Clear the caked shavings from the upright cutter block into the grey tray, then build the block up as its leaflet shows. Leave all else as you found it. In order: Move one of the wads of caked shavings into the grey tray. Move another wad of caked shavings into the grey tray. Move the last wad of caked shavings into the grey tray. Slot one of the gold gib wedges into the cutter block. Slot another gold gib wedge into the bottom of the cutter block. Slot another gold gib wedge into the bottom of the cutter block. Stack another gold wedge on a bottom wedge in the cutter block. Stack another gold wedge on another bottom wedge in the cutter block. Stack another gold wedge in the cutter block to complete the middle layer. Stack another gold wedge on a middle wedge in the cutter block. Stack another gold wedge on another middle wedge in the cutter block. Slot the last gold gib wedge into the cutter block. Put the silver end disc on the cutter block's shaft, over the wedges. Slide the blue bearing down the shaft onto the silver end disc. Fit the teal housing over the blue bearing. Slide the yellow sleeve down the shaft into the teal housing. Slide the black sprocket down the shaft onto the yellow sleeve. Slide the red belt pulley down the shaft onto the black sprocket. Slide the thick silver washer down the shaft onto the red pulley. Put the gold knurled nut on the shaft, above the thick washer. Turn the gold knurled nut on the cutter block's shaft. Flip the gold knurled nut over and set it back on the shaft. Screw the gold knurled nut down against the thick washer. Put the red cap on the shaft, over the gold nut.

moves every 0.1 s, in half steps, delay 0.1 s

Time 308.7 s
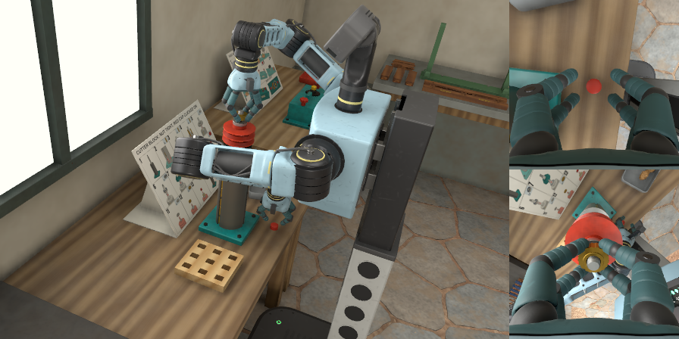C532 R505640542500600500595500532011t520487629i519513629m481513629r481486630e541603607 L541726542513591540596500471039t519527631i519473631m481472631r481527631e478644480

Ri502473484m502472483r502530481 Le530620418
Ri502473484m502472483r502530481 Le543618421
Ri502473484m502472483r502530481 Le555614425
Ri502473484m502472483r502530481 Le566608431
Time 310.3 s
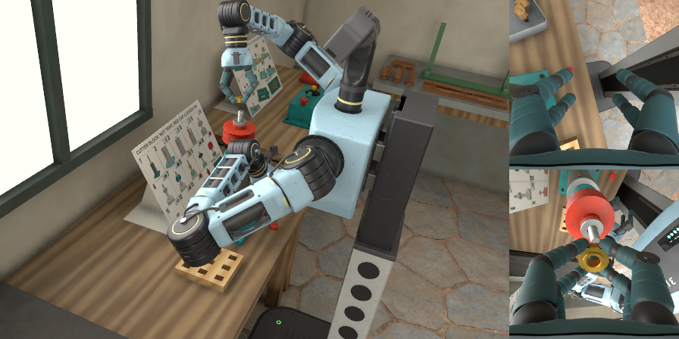C532 R502628542515592464598481495011t520487629i519513629m481513629r481486630e544606612 L537691525555577533574473439052t519534631i519466631m481466631r481534631e485662435

R482490514417586488500i503473484m503472483r502530481 L426384449513490469500
R484490513417584498500i503473484m503472483r502530481e621582586 L415390458514482470500
R484492513420580506500i503473484m503472483r502530481e630574571 L406394468514476472500
R488492512431570512500i503473484m503472483r503530481e622560553 L401396481515474474500
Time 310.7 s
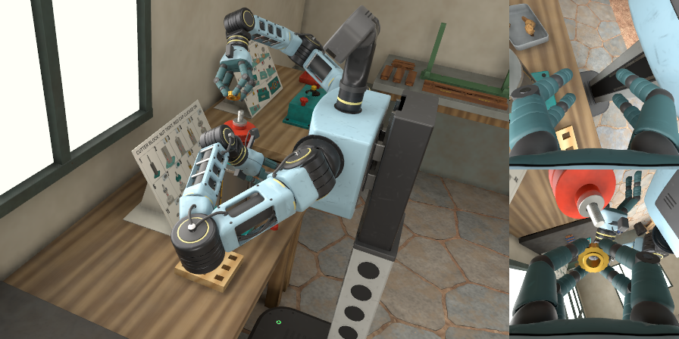C532 R498626543496565424586463464011t520487629i519513629m481513629r481486630e558618627 L526672517566564539570465438052t519534631i519466631m481466631r481534631e488653421

R493494509446554512500i503473484m503472483r503530481e596546533 L396396494517474473500
R498496505467536510500i503473484m503472483r503530481e563524517 L395398508517476473500
Ri503473484m503472483r503530481 L395398523517478473500
R500498500493508503500i503473484m503472483r503530481 L398400537517480473500
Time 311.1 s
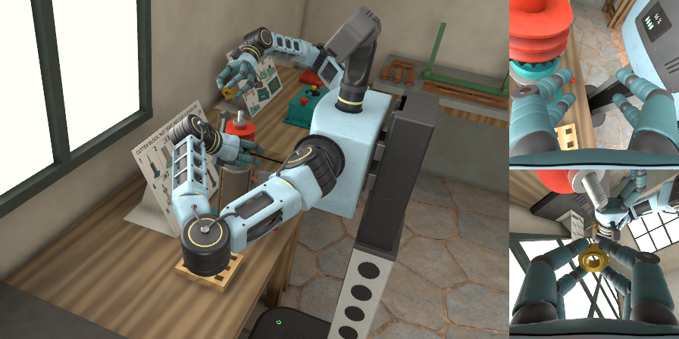C532 R496625544466538414573454450011t520487629i519513629m481513629r481486630e575626633 L509656515568551553573460445052t519534631i519466631m481466631r481534631e491648414

Ri503473484m503472483r503530481 L405402547518482475500
Ri503473484m503472483r503530481 L421412555517484478500
Ri503473484m503472483r503530481 L444424556515486483500
Ri503473484m503472483r503530481 L470442556
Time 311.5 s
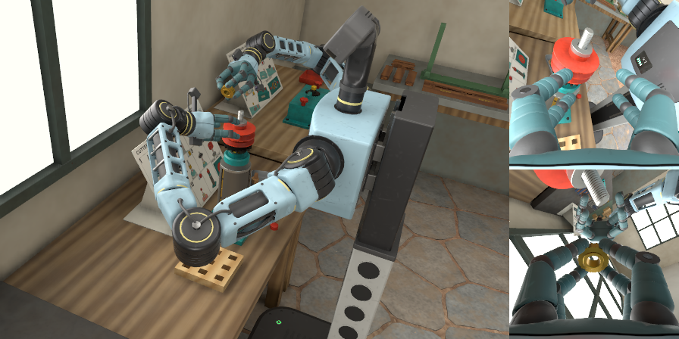C532 R495624545462534414572453449011t520487629i519513629m481513629r481486630e577627634 L494640521568537563573455448052t519534631i519466631m481466631r481534631e486649422

Ri503473484m503472483r503530481 L494458552506494493500
Ri503473484m503472483r503530481 L506474539
Ri503473484m503472483r503530481 L508486523
Ri503473484m503472483r503530481
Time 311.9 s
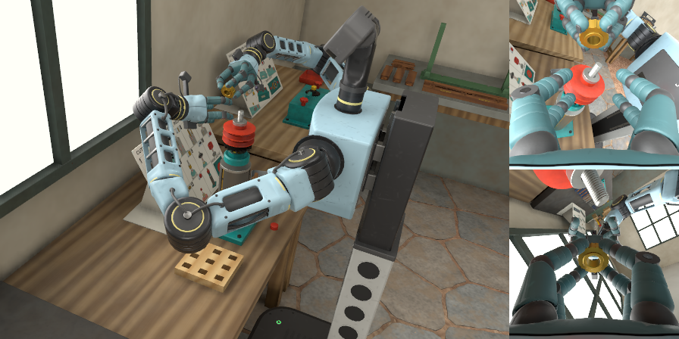C532 R495624545462534414572453449011t520487629i519513629m481513629r481486630e577627634 L490633530567531567572453449052t519534631i519466631m481466631r481534631e481649430

Ri503473485m503472483r503530481
Ri503473485m503472483r503530481
Ri503473484m503472483r503530481
Ri503473484m503472483r503530481 L503498501
Ri503473485m503472483r503530481 L510494513
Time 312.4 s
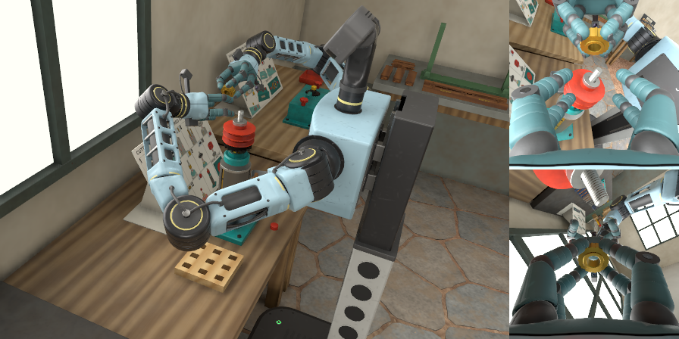C532 R495624545462534414572453449011t520487629i519513629m481513629r481486630e577627634 L490632531567531568572453450052t519534631i519466631m481466631r481534631e481649431

Ri503473485m503472483r503530481 L517486530e489492524
Ri503473485m503472483r503530481 L523482540e486490530
Ri503473485m503472483r503530481 L522482541
Ri503473485m503472483r503530481 L519486535
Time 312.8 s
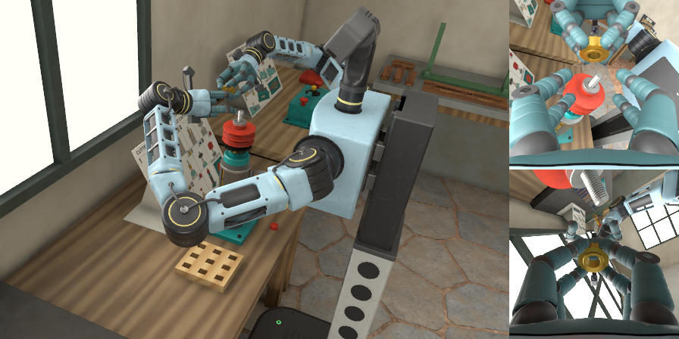C532 R495624545462534414572453449011t520487629i519513629m481513629r481486630e577627634 L492631534567531568572453449052t519534631i519466631m481466631r481534631e480648433

Ri503473485m503472483r503530481 L516488528
Ri503473485m503472483r503530481 L512490519
Ri503473485m503472483r503530481
Ri503473485m503472483r503530481 L503496503
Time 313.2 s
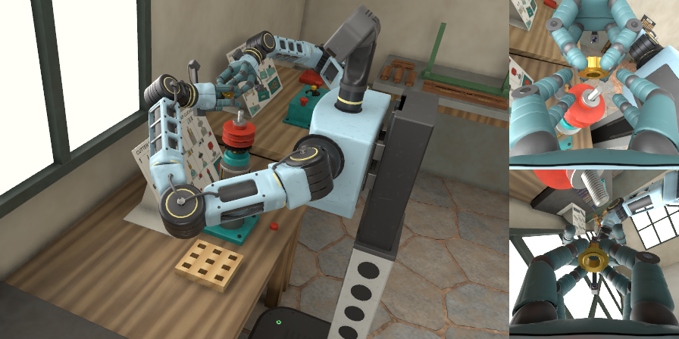C532 R495624545462534414572453449011t520487629i519513629m481513629r481486630e577626634 L495629540567531567572453449052t519534631i519466631m481466631r481534631e478647438

Ri503473485m503472483r503530481
Ri503473485m503472483r503530481
Ri503473485m503472483r503530481
Ri503473485m503472483r503530481 Lt500496500i500503500m500503500r500497500
Ri503473485m503472483r503530481 Lt500488500i500512500m500512500r500488500
Ri503473485m503472483r503530481 Lt500488500
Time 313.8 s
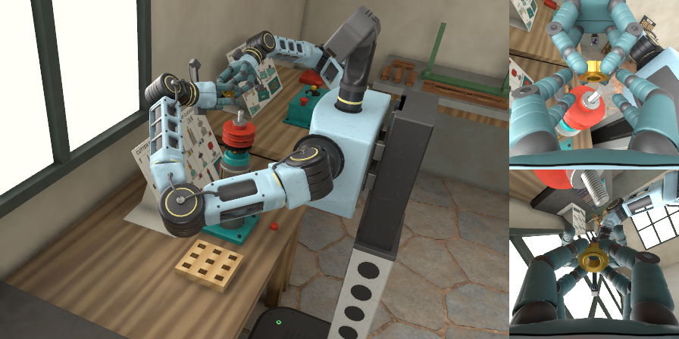C532 R495624545462534414572453449011t520487629i519513629m481513629r481486630e577626634 L495628540567531568572453450049t519533631i519467631m481467631r481533631e478647438

Ri503473485m503472483r503530481 Lt500488500i500512500m500512500r500488500
Ri503473485m503472483r503530481 Lt500496500i500504500
Ri503473485m503472483r503530481 Lt500490497i500516495m500514496r500487496
Ri503473485m503472483r503530481 Lt500482492i500529488m500524489r500477489
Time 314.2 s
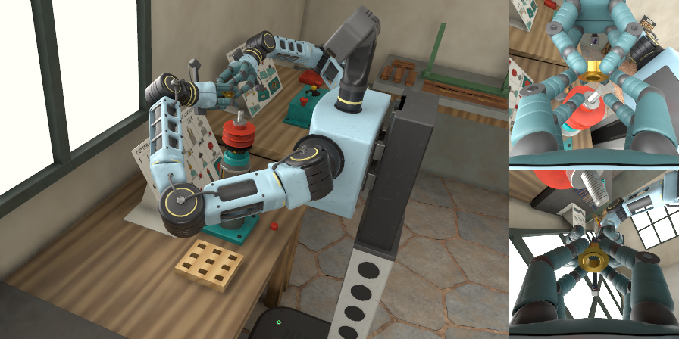C532 R495624545462534414572453449011t520487629i519513629m481513629r481486630e577626634 L495628540567531568572453450034t519524632i519474632m481480631r481520631e478647438

Ri503473485m503472483r503530481 Lt500477490i500536483m500528485r500472486
Ri503473485m503472483r503530481 Lm500520488r500480489
Ri503473485m503472483r503530481 Lt500475490i500538482m500515492r500484492
R504500498i503473485m503472483r503530481 Lr500485492
Ri503473485m503472483r503530481
Ri503473485m503472483r503530481
Ri503473485m503472483r503530481
Ri503473485m503472483r503530481
Ri503473485m503472483r503530481
Rt498514494i503473485m503472483r503530481
Rt499512495i502477488m502475487r502527485
Rt499505498i501490496m501489495r501512495
Rt500499500i500501500m500501500r500499500
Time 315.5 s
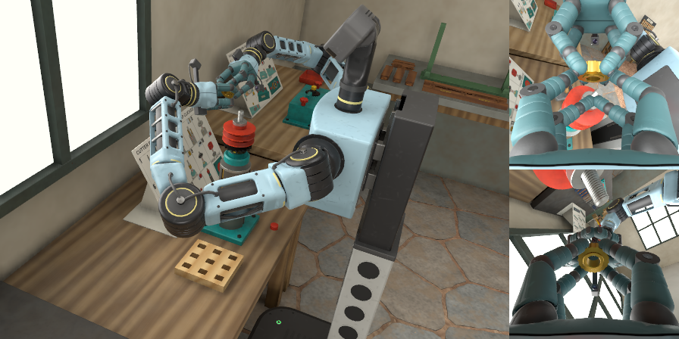C532 R495624545462534414572453449011t520487629i519513629m481513629r481486630e577626634 L495629540567531568573453450031t519523631i519475631m481495625r481506625e478647438

Rt500497500i500503500m500503500r500497500
Rt500497500i500503500m500503500r500497500
hold
hold
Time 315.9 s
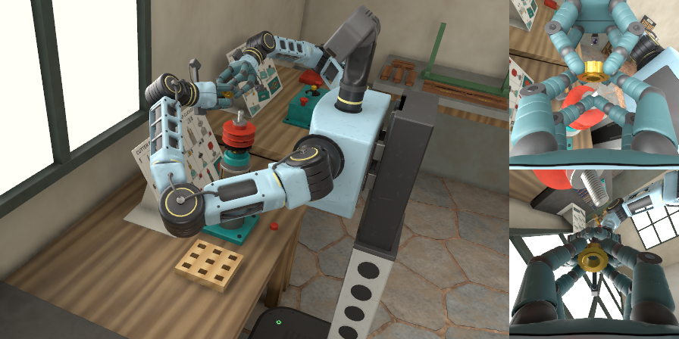C532 R495624545462534414572453449016t520484629i519516630m481517630r481482630e577626634 L495629540567531568573453450031t519522630i519475631m481495625r481506625e478647438

Rt499499500
hold
R510492518
R519482540r500501500
R528476560504496498500
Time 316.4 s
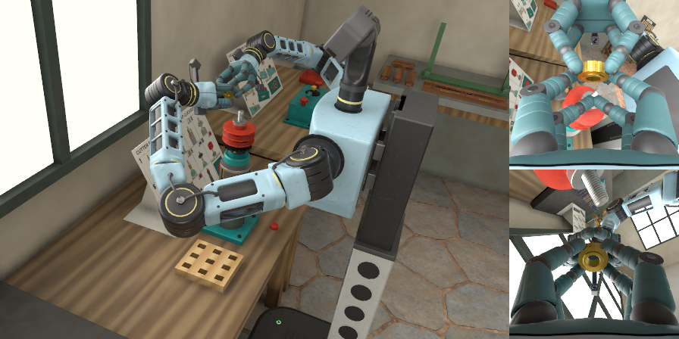C532 R496624546462534414572453449019t519482629i519517630m481518630r481480630e577626634 L495628540567531568572453450031t519522630i519475631m481495625r481506625e478647438

R533474568510488498500t500501500r500502499 L504498498500498500500
R531480563525472492500t500499501i500502500m500502500r500499500 L506496500486486504500
R529486553543454488500t500497502i500503501m500503501r500498501 L511494500469472509500
R527494547562438487500i500504501m500504501r500497501 L517490499447454514500
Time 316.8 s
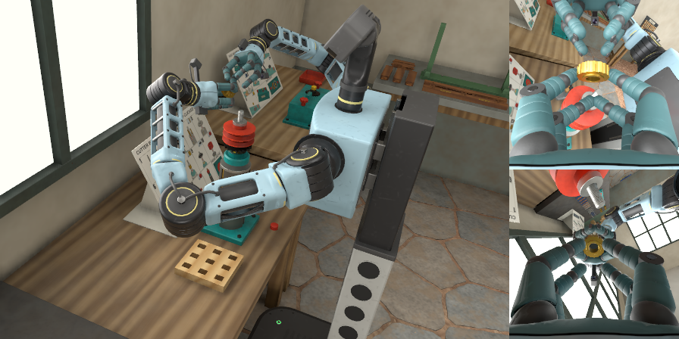C532 R501621556470541414575455452020t519482629i519518630m481518630r481482630e582627635 L495628540564533569574452454031t519522630i519475631m481495625r481506625e478647438

R530500546574428490500t499497501r500497501e390442466 L523488499428438515500
R533504547581422496500e395434457 L527486502417428509500
R535506546585418505500e408430452 L529484503410422503500
R537506547586418514500 L528484505408420493500
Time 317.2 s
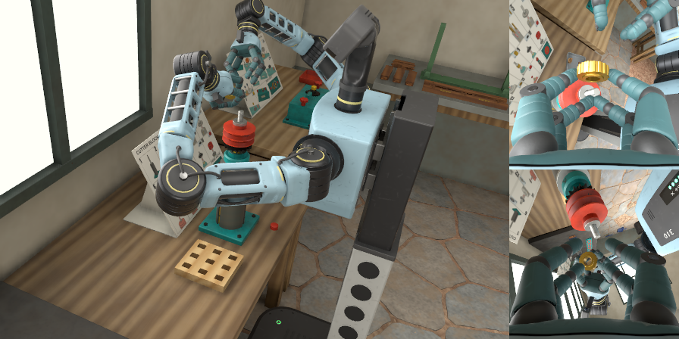C532 R506622564502572431589467468026t519478631i519521631m481521631r481479631e568620631 L498628541540564566585448499031t519522630i519475631m481495625r481506625e476632437

R537506547586416522500e452438459 L526484506409418484500
R538506545580420531500e492432471 L525486507411418475500
R538506543572422537500e523432484 L525488507414420467500
R535504537559434536500e543442493 L524490505419422456500
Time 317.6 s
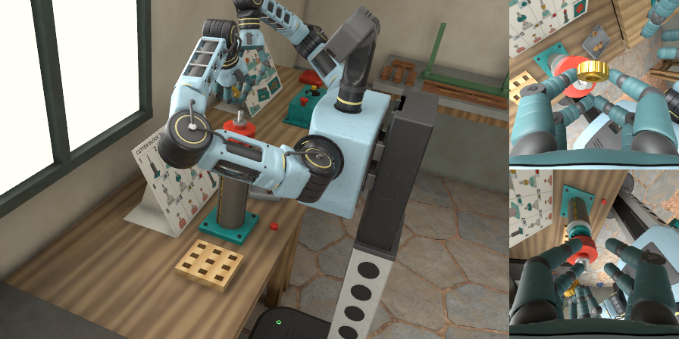C532 R511624572513595473599487501027t518478631i519521631m481521631r481478631e560610625 L501626542524588540567455559031t519522630i519475631m481495625r481506625e477612449

R528504530546448531500e541462500 L522490506424422448500
R519502518528466521500e529480501 L519494505432422437500
L517496504438422431500
R503500501 L512500502449426430500
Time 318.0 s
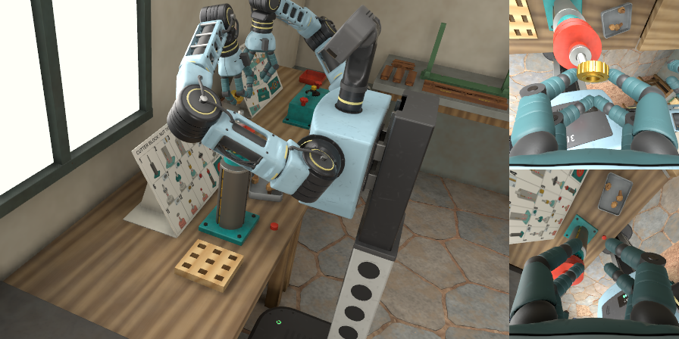C532 R515625578501600498596500527027t518478631i519521631m481521631r481478631e566603624 L505625542539591515522474594031t519522630i519475631m481495625r481506625e479604462

L508502499459434435500
L506512498474450448500
L503522497484466463500e488528477
L503522497491482480500
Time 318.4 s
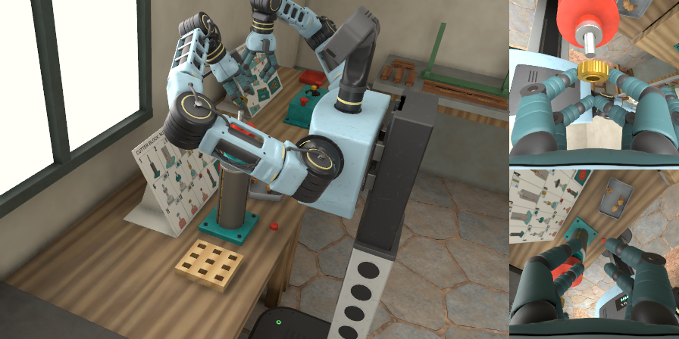C532 R515625578500600500596500528027t518478631i519521631m481521631r481478631e567602624 L507626542563576515483495598031t519522630i519475631m481495625r481506625e478608463

hold
L502506499498496496500
hold
hold
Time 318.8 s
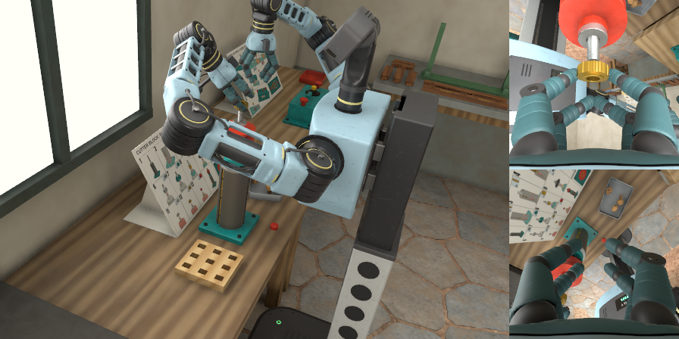C532 R515625578500600500596500528027t518478631i519521631m481521631r481478631e567602624 L507628542567572517477499597031t519522630i519475631m481495625r481506625e477611460

hold
L501506497501500502500
L501512497
L501518497
L501522497501500502500
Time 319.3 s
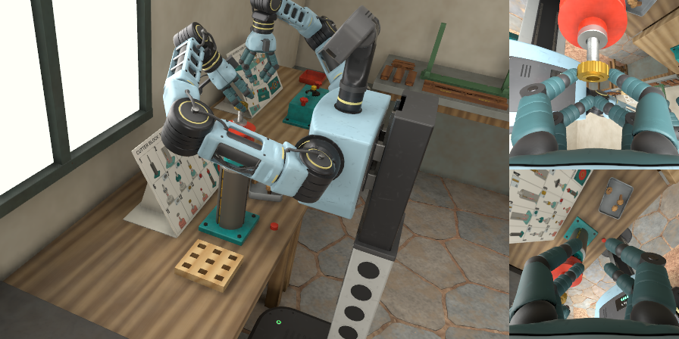C532 R515625578500600500596500528027t518478631i519521631m481521631r481478631e567602624 L507629542567572517477499597031t519522630i519475631m481495625r481506625e477611460

L501524497t500476491i500539480m500515491
L501526497
L499526498
L498522496
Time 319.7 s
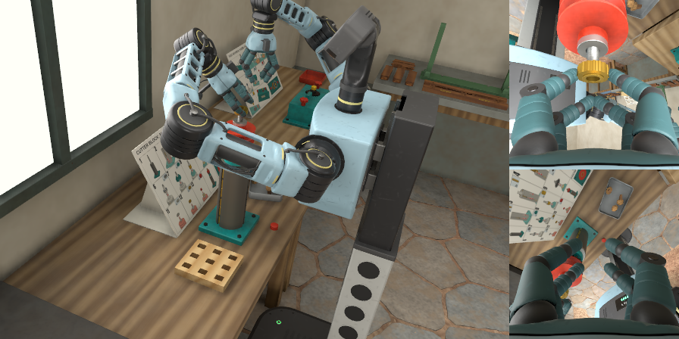C532 R515625578500600500596500528027t518478631i519521631m481521631r481478631e567602624 L507633542567573517477498597031t519522630i519475631m481495625r481506625e476613459

L498516496
hold
hold
hold
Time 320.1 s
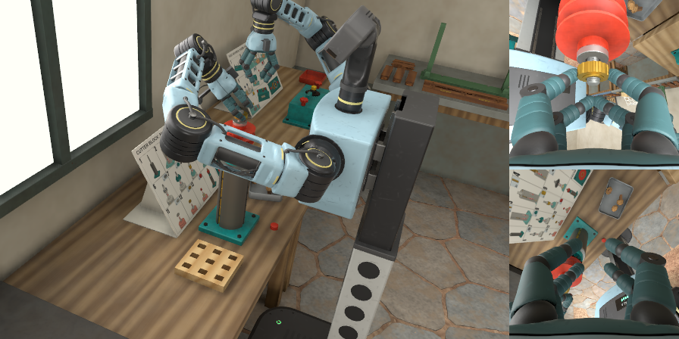C532 R515625578500600500596500528027t518478631i519521631m481521631r481478631e567602624 L507636542567573517477498597031t519522631i519475631m481495625r481506625e476614459

L499500498
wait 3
Rt500496500i500504500m500504500r500496500 Lt500480493i500534485m500513493r500487493
Rt500495500i500506500m500506500r500494500 Lt500491497i500515495m500506497r500494497
Rr500495500 Lt500501500i500499500m500499500r500501500
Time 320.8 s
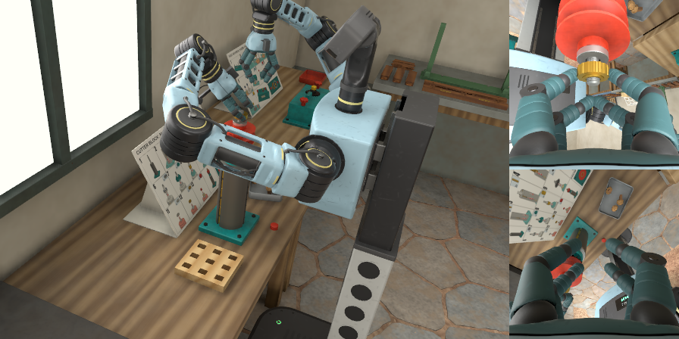C532 R515625578500600500596500528030t518477631i519523631m481523631r481477631e567602624 L507636543567573517477499597031t519522631i519475631m481495625r481506625e476614459

Lt500503500i500497500m500496500r500504500
Rt500499500 Lt500505500i500496500m500495500r500505500
Lt500513500i500488499m500479503r500520503
L503498497t500511500m500478504r500522504
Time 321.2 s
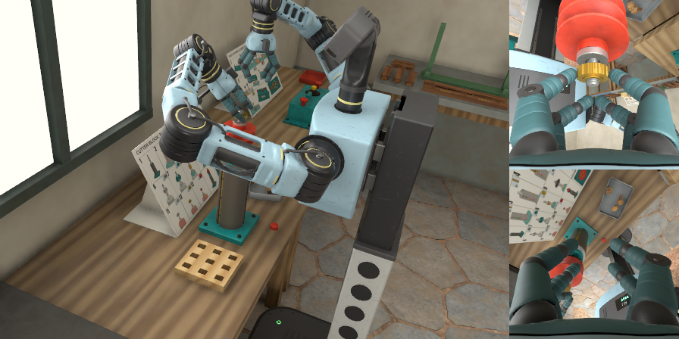C532 R515625578500600500596500528037t518473631i519527631m481527631r481473631e567602624 L507636543567573517477498597037t519525631i519472631m481492626r481509626e476614459

Lt500506500i500495499m500479504r500520504
Li500501500r500512503
Lm500493502r500507502
hold
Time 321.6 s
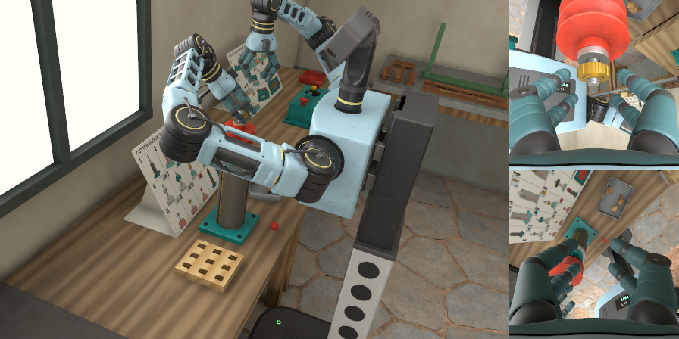C532 R515625578500600500596500528038t518473631i519527631m481527631r481473631e567602624 L507636542566573517477498597054t519535631i519464631m481469630r481531630e476614459

L487494495
L469486489501502502500m500499500
L472474490499512509500
L492466492500524515500
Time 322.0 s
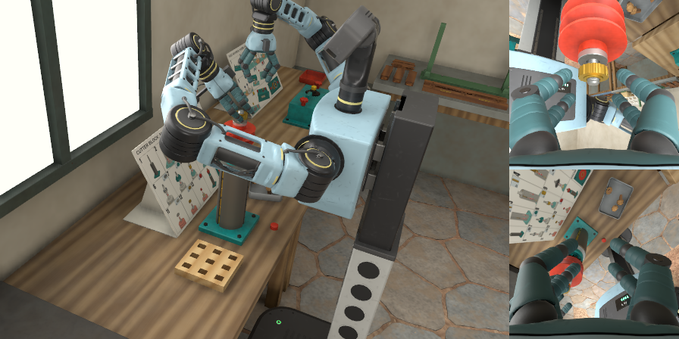C532 R515625578500600500596500528038t518473631i519527631m481527631r481473631e567602624 L504635542566573517478498597053t519535631i519466631m481466631r481533631e476614459

L529468496500536526500
L559478497500546537500
L587504496503552542500
L605532492504556546500
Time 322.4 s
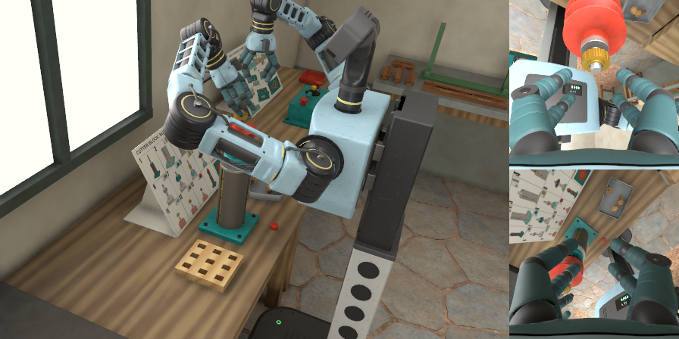C532 R515625578500600500596500528038t518473631i519527631m481527631r481473631e567602624 L508631541557582505497496600053t519535631i519466631m481466631r481533631e478609464

L611562490508556544500
L608584489509556542500
L597600494512556538500e516490548
L588612498515558535500e516498554
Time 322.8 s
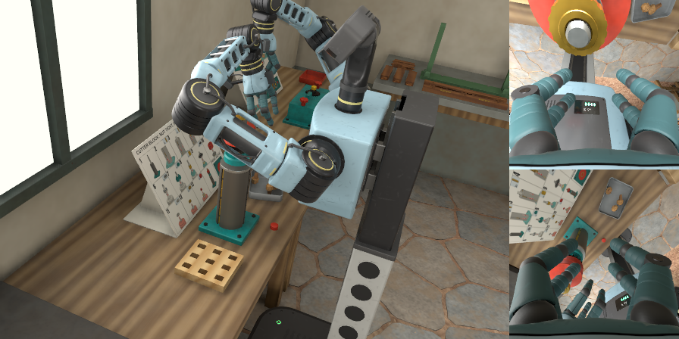C532 R515625578500600500596500528038t518473631i519527631m481527631r481473631e567602624 L525641540535593493529496596053t519535631i519466631m481466631r481533631e481605471

L573622504518564532500e515508557
L562630508521568528500
L548636510524572525500
L538638512525574522500
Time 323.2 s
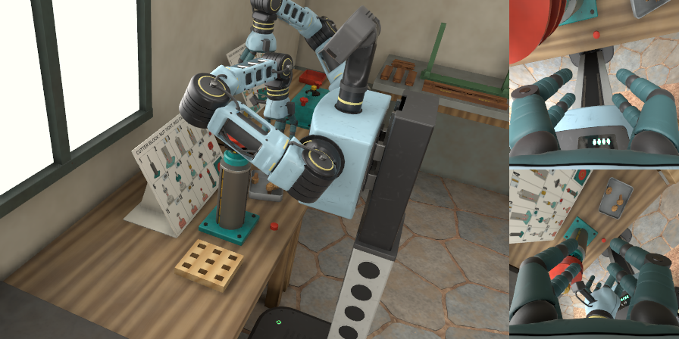C532 R515625578500600500596500528038t518473631i519527631m481527631r481473631e567602624 L535661541515599493561496579053t519535631i519466631m481466631r481533631e483605481

L526640511527576519500
L518642512530576515500
R497502477500496500500 L508644508535576511500
R489504455500490500500 L504644505537578506500
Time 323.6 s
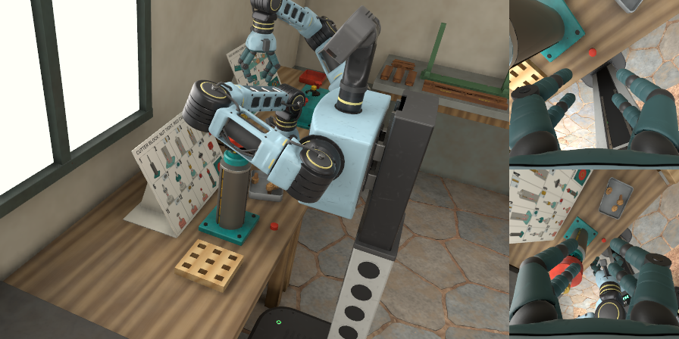C532 R515625578500600500596500528038t518473631i519527631m481527631r481473631e567602624 L539683543504600503588495548053t519535631i519466631m481466631r481533631e484612488

R481508423500482500500 L499644498538578503500
R472510399500476500500e438476457 L499644492540576503500e480562484
R468512383500472500500 L501640487541574504500e482564484
R467514375500470500500 L507636482543568508500
